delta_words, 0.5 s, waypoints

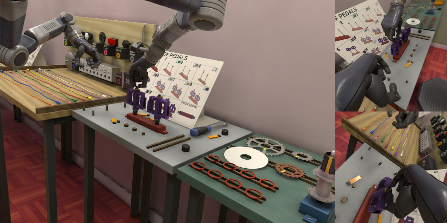R -98 255 1085, 0 100 0, -68 0 73, 6, tips 17 31 107, 18 62 108, 6 43 74, -10 40 66, -21 39 60. L -317 211 1155, 2 88 -47, -100 0 -6, 14, tips 18 -27 106, 17 -67 108, 6 -44 74, -10 -40 66, -21 -39 60. Base. Camera 390, 3 30 95, 100 -9 0

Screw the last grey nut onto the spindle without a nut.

R left 3 down 1 ccw 49 close 5t500505500i500495500m500500500r500500499l500500500 L right 0i501500500m500500500r500500500l500500500 B500500500
